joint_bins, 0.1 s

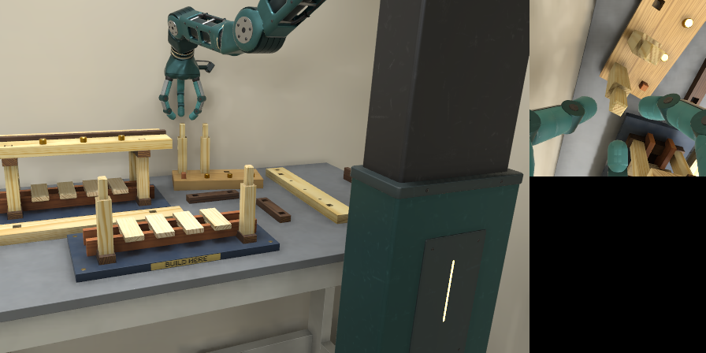R joints -19 46 53 -21 -65 -146, 652 162 191, 0 0 -100, -98 21 0, 42, tips 0 -29 153, 25 15 153, -25 14 152. Torso joints 812. Base. Camera -656 543 425, 86 -42 -28, -42 -90 5

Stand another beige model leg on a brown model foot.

128 127 124 127 132 130 71 128 128 128 128 128 128 128 128 128 128 128 128 128
